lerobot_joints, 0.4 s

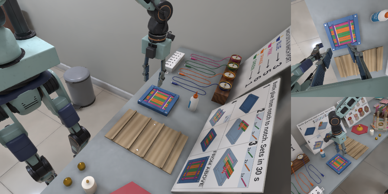R joints -25 48 27 89 -26 50 -36, 434 377 140, 0 -1 -100, 99 13 0, 55. Torso joints 430. Base. Camera 762 -125 606, -42 58 -69, 79 61 3
{"j1.pos": -25.2, "j2.pos": 47.8, "j3.pos": 26.6, "j4.pos": 88.8, "j5.pos": -26.0, "j6.pos": 50.2, "j7.pos": -36.0, "grip.pos": 40, "t1.pos": 429.9, "forward.pos": 0.0, "left.pos": 0.0, "turn_left.pos": 0.0}

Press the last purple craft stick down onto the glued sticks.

{"j1.pos": -25.2, "j2.pos": 47.8, "j3.pos": 26.6, "j4.pos": 88.8, "j5.pos": -26.0, "j6.pos": 50.2, "j7.pos": -36.0, "grip.pos": 79, "t1.pos": 429.9, "forward.pos": 0.0, "left.pos": -0.1, "turn_left.pos": 0.0}
